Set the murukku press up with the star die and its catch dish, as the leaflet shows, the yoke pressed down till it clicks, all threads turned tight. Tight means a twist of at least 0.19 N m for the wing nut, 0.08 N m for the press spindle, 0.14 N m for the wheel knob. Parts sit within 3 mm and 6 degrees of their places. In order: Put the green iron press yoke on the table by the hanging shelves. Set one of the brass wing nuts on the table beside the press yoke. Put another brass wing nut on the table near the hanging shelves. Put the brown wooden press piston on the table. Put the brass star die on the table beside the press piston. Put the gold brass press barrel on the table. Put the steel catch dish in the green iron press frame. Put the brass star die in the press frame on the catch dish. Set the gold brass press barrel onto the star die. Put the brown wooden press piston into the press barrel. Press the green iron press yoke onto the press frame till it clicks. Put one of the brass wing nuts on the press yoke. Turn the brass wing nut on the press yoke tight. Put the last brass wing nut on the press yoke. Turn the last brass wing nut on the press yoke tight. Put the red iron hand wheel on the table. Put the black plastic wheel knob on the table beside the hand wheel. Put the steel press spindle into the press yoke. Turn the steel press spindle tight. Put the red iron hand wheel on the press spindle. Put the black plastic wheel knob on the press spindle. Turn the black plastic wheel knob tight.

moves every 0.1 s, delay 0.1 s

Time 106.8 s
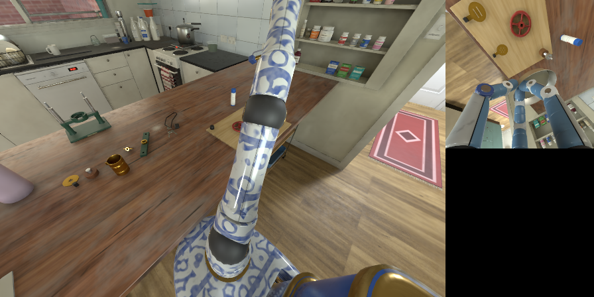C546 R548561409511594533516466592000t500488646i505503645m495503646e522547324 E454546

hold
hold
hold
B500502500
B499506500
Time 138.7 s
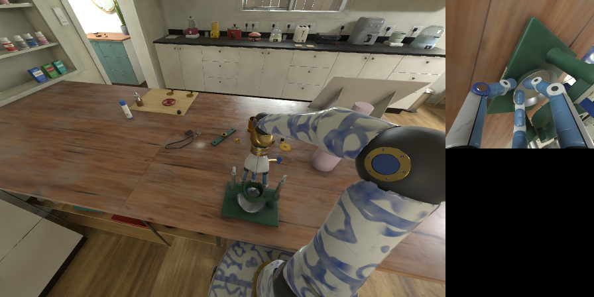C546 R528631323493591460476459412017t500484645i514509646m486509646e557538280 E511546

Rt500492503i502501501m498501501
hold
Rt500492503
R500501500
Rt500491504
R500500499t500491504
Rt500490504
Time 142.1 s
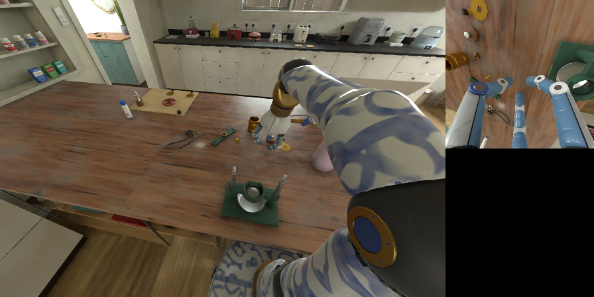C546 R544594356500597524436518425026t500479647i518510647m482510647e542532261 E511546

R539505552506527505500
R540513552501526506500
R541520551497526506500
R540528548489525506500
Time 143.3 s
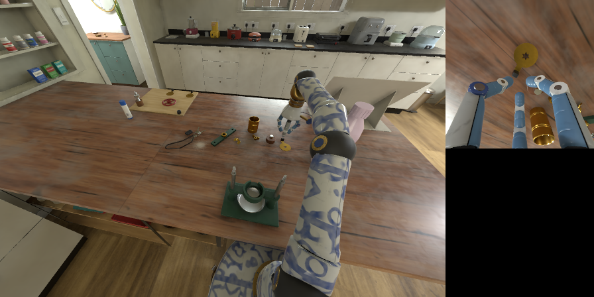C546 R577622397499600500400499493026t500479647i518510647m482510647e568569317 E511546

hold
hold
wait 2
R503510502
R505519504
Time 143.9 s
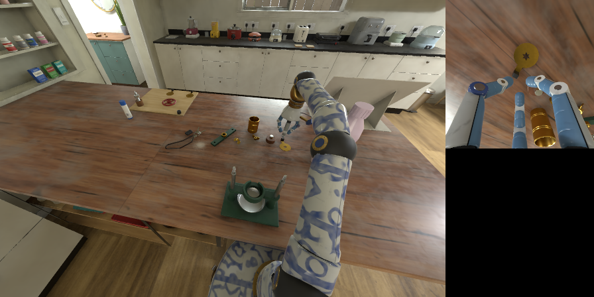C546 R577622397500600500400500493026t500479647i518510647m482510647e568569317 E511546

R505521504500501500500
R503518501
R501516500
R500514500t500504500i497499500m503498500
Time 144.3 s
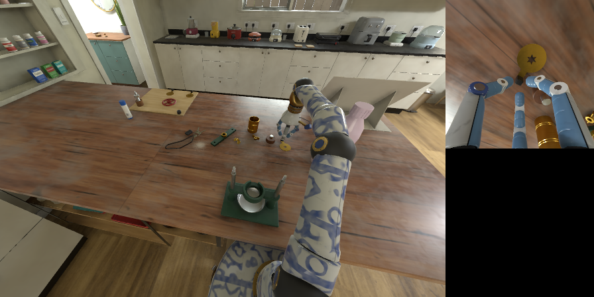C546 R579631398500600500400500494026t500479647i518510647m482510647e570571318 E511546

R500509500t500506500i495497500m505497500
R500503500t500506500m505497500
Rt500506500i495497500m505497500
Rt500506500i495497500m506497500
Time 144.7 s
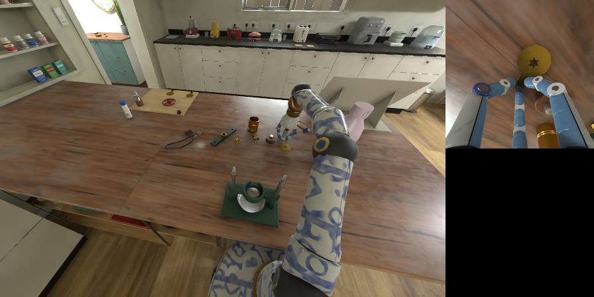C546 R579634398500600500400500494017t500484647i515508647m486508647e571571318 E511546

Rt500506499i495497499m506497499
Rt500503498i496498497m505497497
Rt500506496i490495494m510494493
Rt500510494i485492491m515492490
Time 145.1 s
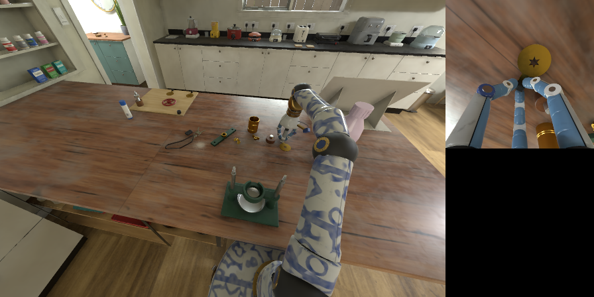C546 R579634398500600500400500494011t500487647i513507648m488507648e571571318 E511546

Rt500511494
Rt500510495
hold
R500498500
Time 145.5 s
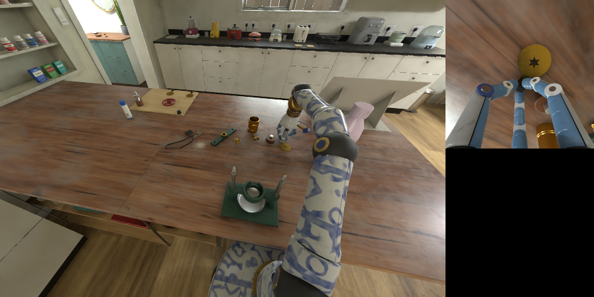C546 R579634398500600500400500494009t500488646i512506646m489506646e571571318 E511546

R500492500
R500484500
R500479500
R500477499
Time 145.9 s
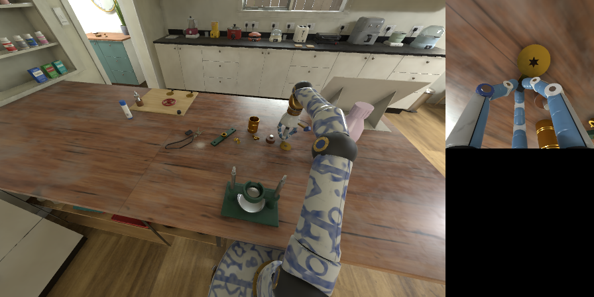C546 R579631399500600500400500494009t500488646i512506646m489506646e570571318 E511546

R500477499
R500479500
R500488500
R499496500
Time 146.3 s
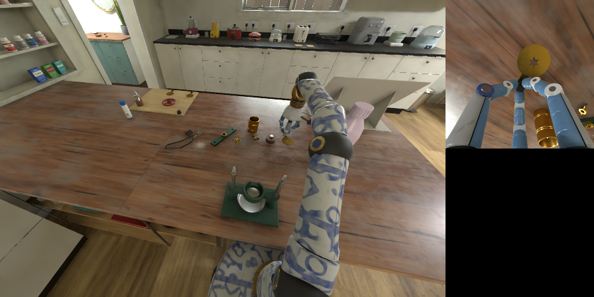C546 R579622399500600500400500494009t500488646i512506646m489506646e568571319 E511546

hold
hold
R497486496501501499500i485494491
R493472492504501499500
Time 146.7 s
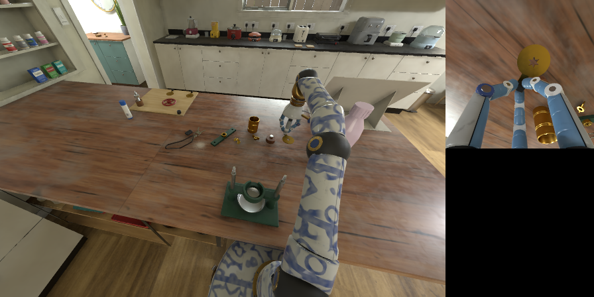C546 R579620398500600500400500494009t500488646i512506646m489506646e567571319 E511546

R485465484510502498500
R478469476514503498500e501441442
R471471466516504498500e492439429
R465474459518505499500e477443421
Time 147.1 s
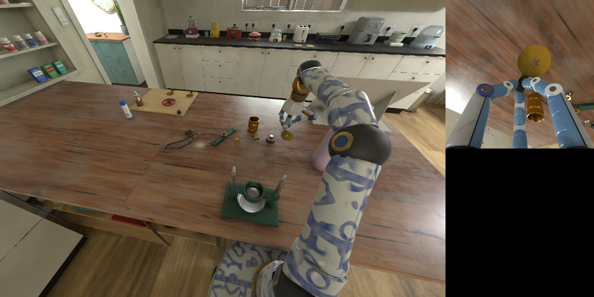C546 R572607391503599516400504498009t500489646i512506646m489506646e567555304 E511546

R461479453515506500500
R461483449507506503500
R462487449500506505500
R463490449497506506500
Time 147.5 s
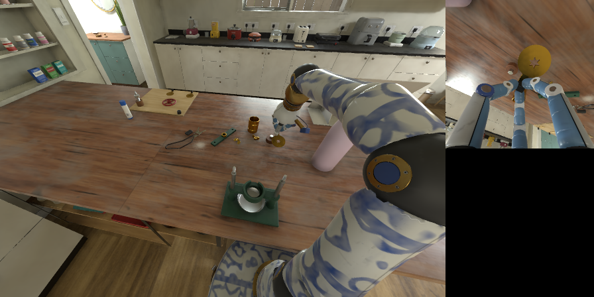C546 R554599370504595532400501508009t500489646i512506646m489506646e550533268 E511546

R464492447493505505500
R465494447487505505500m514494492
R468497447481505505500
R469500446477505504500
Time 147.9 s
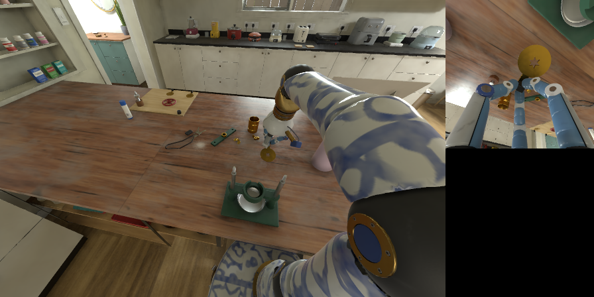C546 R542597350501598522401497516009t500489646i512506646m489506646e537531256 E511546

R472505448479504502500
R476511454484503501500
R482517464490502500500e483502485
R489521477
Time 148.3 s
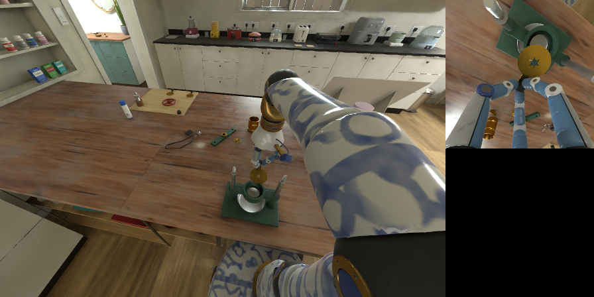C546 R531600329500600498403500523009t500489646i512506646m489506646e531532250 E511546

R495517489
R499508496
R500502499
R499500500
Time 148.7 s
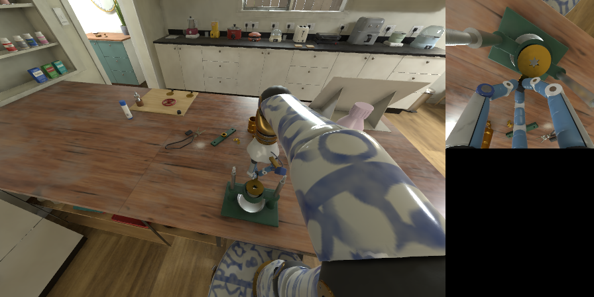C546 R529606325500600496403501523009t500489646i512506646m489506646e527533247 E511546

hold
hold
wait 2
R500505500
R500509499501499500500t500508496i484494492m515494492
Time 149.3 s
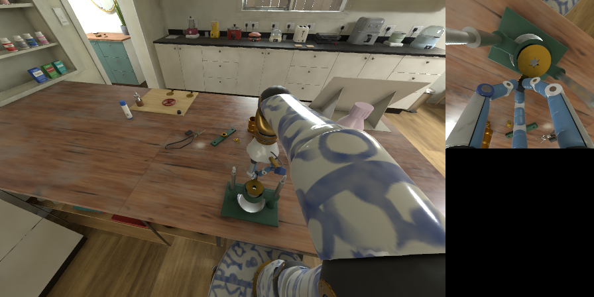C546 R529606325500600495403501523009t500489646i512506646m489506646e527533247 E511546

R500510499
R500508499
R500508500
R500507500
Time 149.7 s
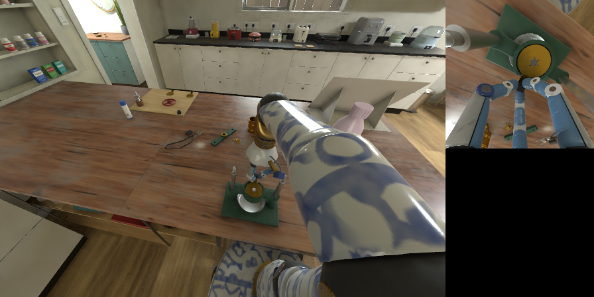C546 R529610325500600496402501522009t500489646i512507646m489506646e527533247 E511546

R500504500
hold
hold
R500500500t500506497i488495494m512496494
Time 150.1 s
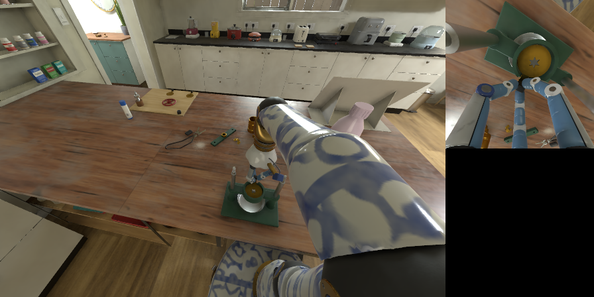C546 R529612325500600496402501522009t500489646i512507646m489506646e528533247 E511546

Rt500502499i496498498m504499498
Rt500499500i501500500m499500500
Rt500499500i501501500m499501500
Rt500498500i502501500m499501500
Rt500498500i502502500m499501500
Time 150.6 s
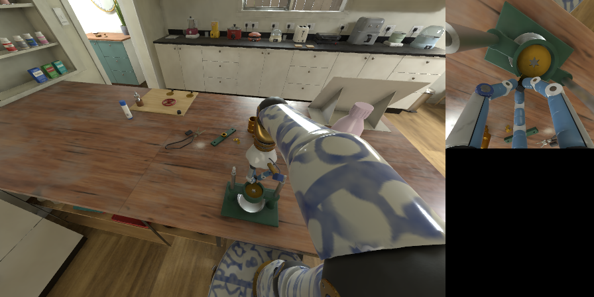C546 R529612325500600496402501522013t500487646i513507646m487507647e528533247 E511546

Rt500495500i505504500m496503500
Rt500495500i506505500m495503499
Rt500496500i506505501m497502500
Ri506505502
R499498500t500499500i506505502
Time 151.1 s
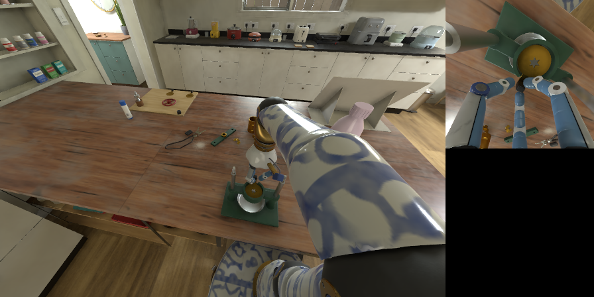C546 R529612325500600496402501522021t500481646i515508645m483510646e527533247 E511546

R499489499i506506502
R499480499i506507503
R500474500i502502502
R501475500i498498500
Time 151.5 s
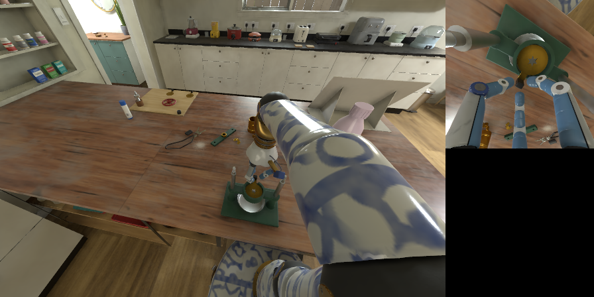C546 R528608324500600496402501522026t500480646i520513647m483510647e527533246 E511546

R500484500i496497499
R500494500
hold
Ri499499500
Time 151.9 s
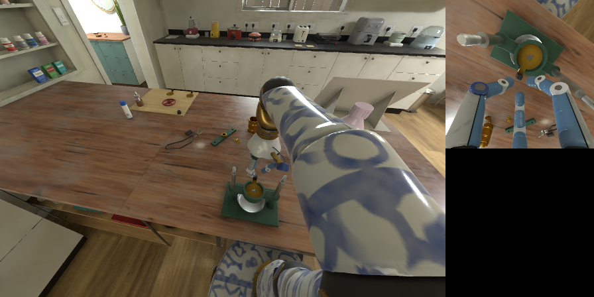C546 R528601325500600496402501522025t500480646i518511647m483510647e527533246 E511546

hold
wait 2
R500486505502498500500t500494500i505503500m495503500
R500473513505496500500t500488500i510505500m490506500
R501469528511492500500t500484500i514508500m486508500e504499506
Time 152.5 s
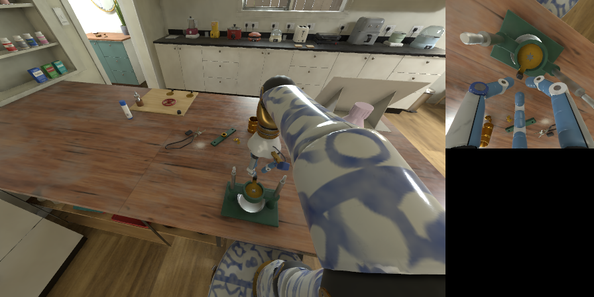C546 R529597326500600498402500520029t500477646i519511647m481511647e527533246 E511546

R503473543516489501500t500483500i516509500m484509500e508499511
R505480556519486500500t500486500i514508500m486508500e516497518
R506487563519484499500t500491500m491505500e524497524
R506494566515482497500
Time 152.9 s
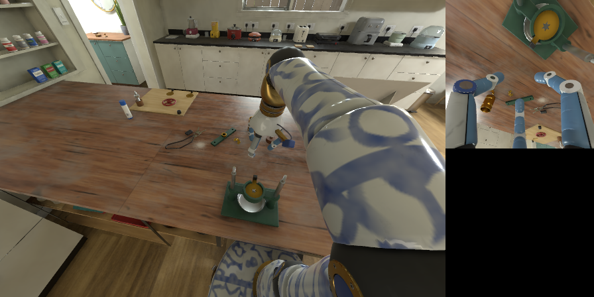C546 R530588342498599516400497507065t500459647i534520647m465520647e531532251 E511546

R508499568511481495500
R510503568508481494500
R510506568506481493500
R510509569504482491500
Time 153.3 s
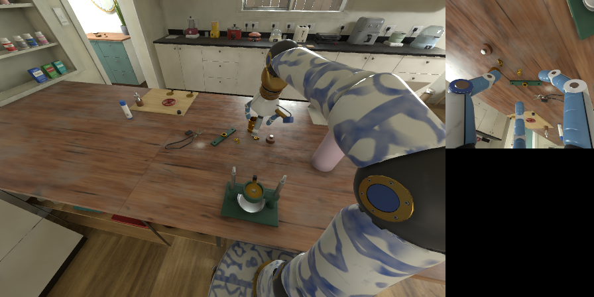C546 R533587370498595530402504480074t500455646i539522647m461522647e548534271 E511546

R511512568502483490500
R512516567501485490500
R513521565501487490500
R512528560502491492500
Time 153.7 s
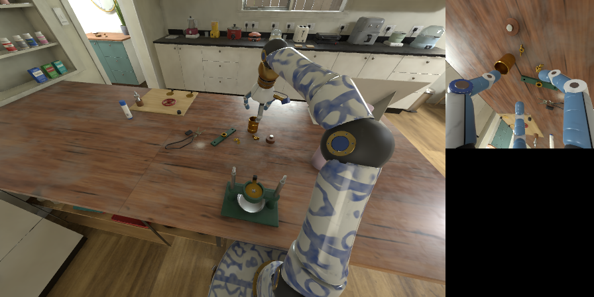C546 R538591398502595531411516456074t500455646i539522647m461522647e555548301 E511546

R511533552502494495500
R508533536502497497500
R504530521
R500499499500500500500
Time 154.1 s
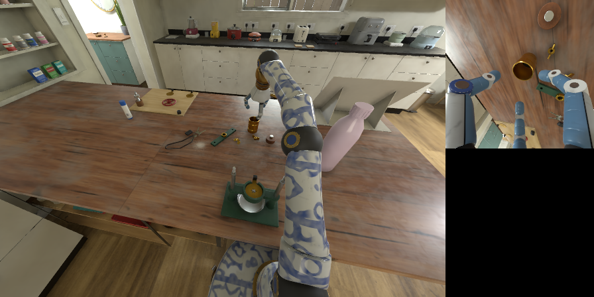C546 R542603418505595532418522448074t500455646i539522647m461522647e549568321 E511546

hold
hold
hold
hold
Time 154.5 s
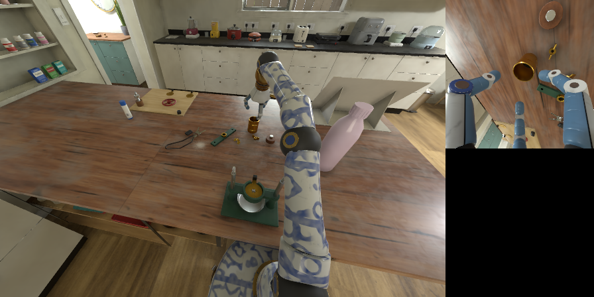C546 R542603418505595532418522448074t500455646i539522647m461522647e549568321 E511546

hold
B500495500
B500483500
R502500500 B501471500
B501465499
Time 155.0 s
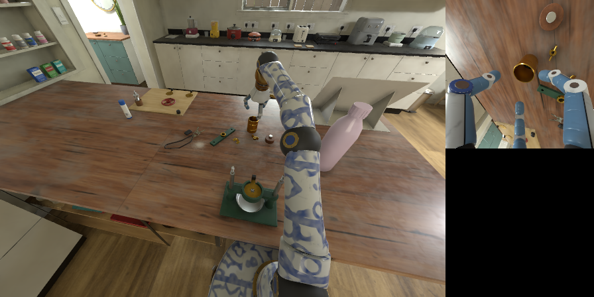C546 R542603418506595532418523448074t500455646i539522647m461522647e551568321 E511546

B501470499
B500483500
hold
hold
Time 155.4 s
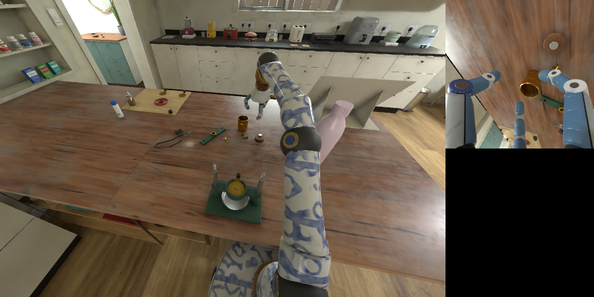C546 R542603418505595532418522448074t500455646i539522647m461522647e548568321 E511546

hold
hold
hold
R497499500500500501500
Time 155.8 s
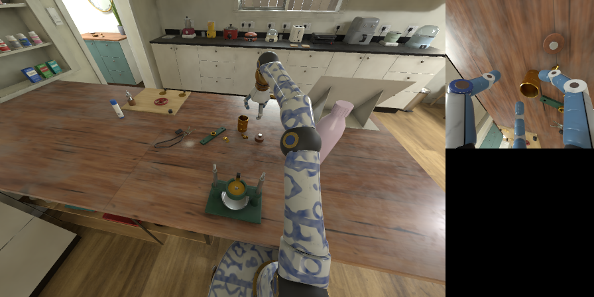C546 R542603418505595532418522448074t500455646i539522647m461522647e549568321 E511546

R492499500500500502500
R480504504501499506500
R471511508501498509500
R472514509501498508500
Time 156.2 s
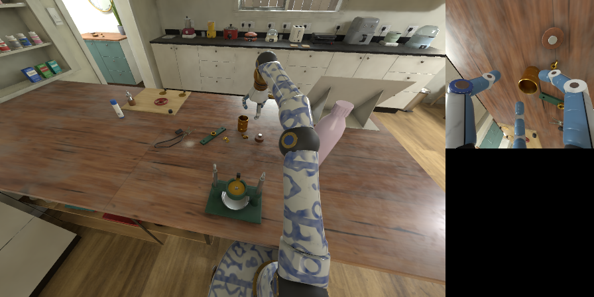C546 R536604419500595533417518447074t500455646i539522647m461522647e547570323 E511546

R478511508501499505500
R488506505
hold
hold
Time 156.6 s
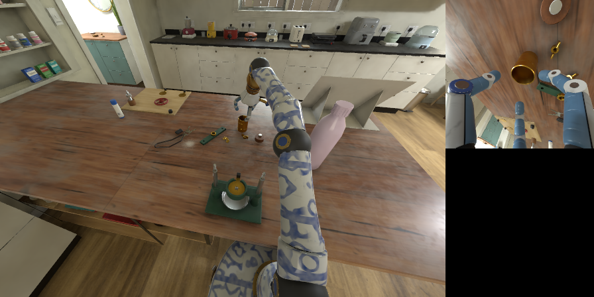C546 R529609422494594533417513446074t500455646i539522647m461522647e545572324 E511546

hold
hold
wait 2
R498510502
R497519503
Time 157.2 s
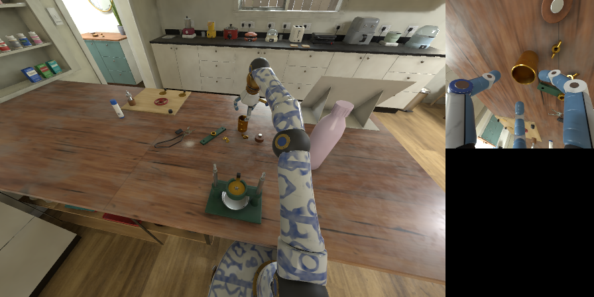C546 R529609422494594533417513446074t500455646i539522647m461522647e545572324 E511546

R499522503
R500518501
R500516500
R500516500
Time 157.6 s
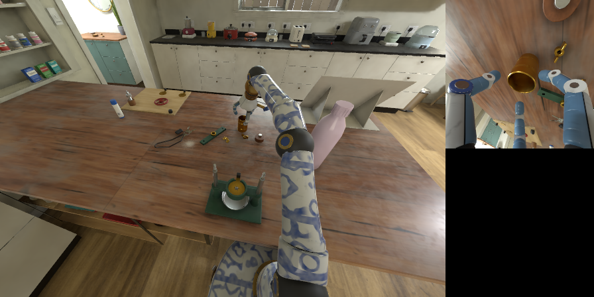C546 R528617423494594533417513446074t500455646i539522647m461522647e548572324 E511546

R500516500
R500515500t500503500i497499500m503499500
R500509500t500505500i496497500m505497500
R501502500500501501500t500505500i496497500
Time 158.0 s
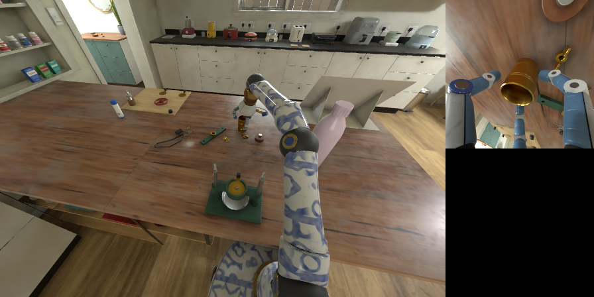C546 R528624423494594533417513446073t500456646i539522647m461522647e550572323 E511546

Rt500505500i495497500m505497500
R500499500500500500500t500505500i495498500m505497500
Rt500505500i495498500m505497500
R500500500t500505500i495497500m505497500
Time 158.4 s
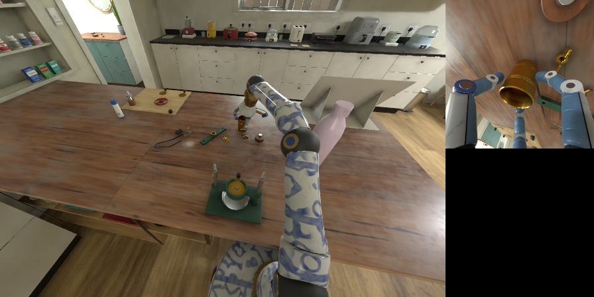C546 R528624423493594533416513446060t500462647i533519647m467519647e550572323 E511546

Rt500505500i499500500m505497500
Rt500503499i496497498m505497498
Rt500509497i487492495m513493495
Rt500515495i479488492m520489491
Rt500516495i478487492m521488491
Rt500516495
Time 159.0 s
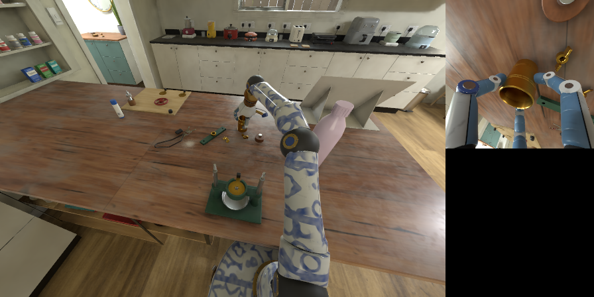C546 R528624423493594533417513446052t500466646i531518646m471517646e550572324 E511546

hold
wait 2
R500498500
R500492500
R500484500
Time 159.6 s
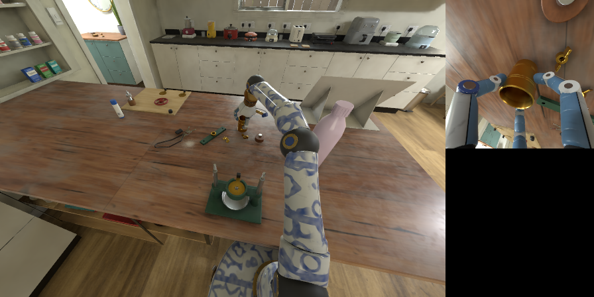C546 R528624423493594533417513446052t500467646i530517646m472517646e550572324 E511546

R500477499
R500475499
R500475499
R500478499
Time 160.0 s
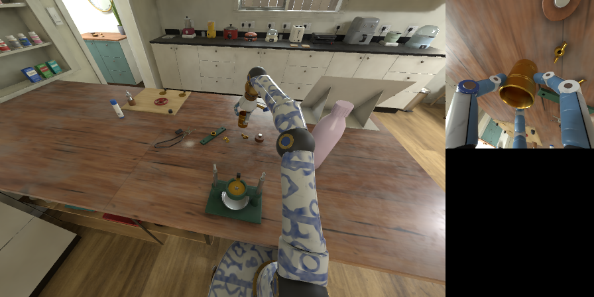C546 R528614423493594533417513446052t500467646i530517646m472517646e547572324 E511546

R500487499
R500495500
hold
hold
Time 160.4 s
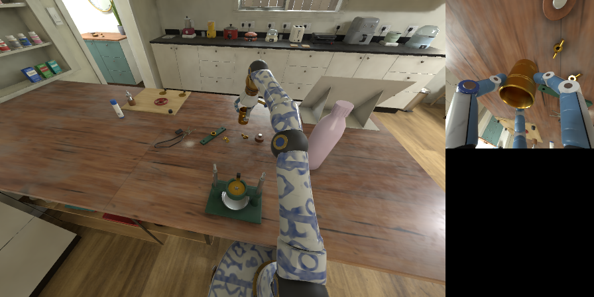C546 R528611423493594533417513446052t500467646i530517646m472517646e544573325 E511546

R497491491
R494483482
R489475466500502500500
R485473453500505501500
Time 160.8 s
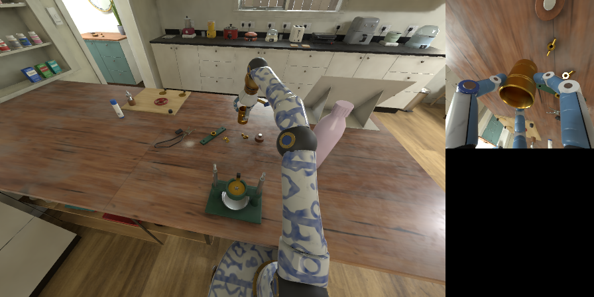C546 R526607419494594534416513447051t500467646i530517647m472517646e546568322 E511546

R484471443500512502500e513449448
R485471439499518505500
R486471438498522509500i478488491m519487492
R489472438497525512500
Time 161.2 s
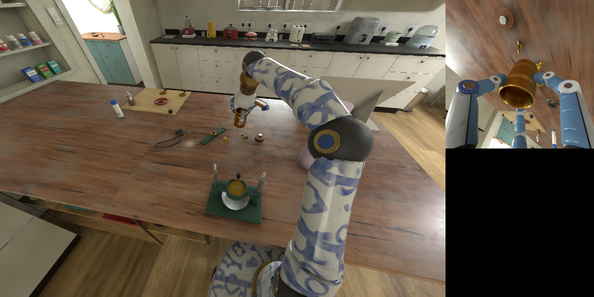C546 R520596395496593535407509465051t500467646i530517647m472517646e552548301 E511546

R490474437495527512500
R490476436494528511500
R491479436492528506500
R492482435491528500500
